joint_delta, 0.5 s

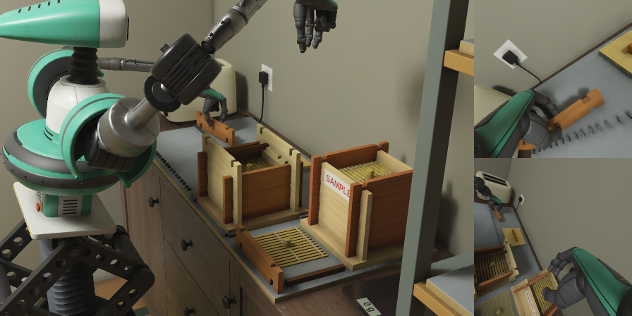R joints -11 134 51 77 136 -80 -10, 497 -247 496, 0 1 -100, 82 57 0, 31, tips 15 24 124, 24 70 125, 6 69 125, -10 40 66, -21 39 59. L joints 85 77 -84 93 67 -50 34, 574 437 65, 0 0 -100, -99 -15 0, 19, tips 15 -29 124, 24 -62 126, 6 -64 125, -10 -40 66, -21 -39 59. Torso joints 213. Base. Camera -234 -1419 842, 39 82 -41, 90 -43 0

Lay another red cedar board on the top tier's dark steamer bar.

R500500500500500500500501t500500500i500500500m500500500r500500499l500500500 L496499499499497505503485t500496500i500509499m500510500r500500500l500500500 B500500500
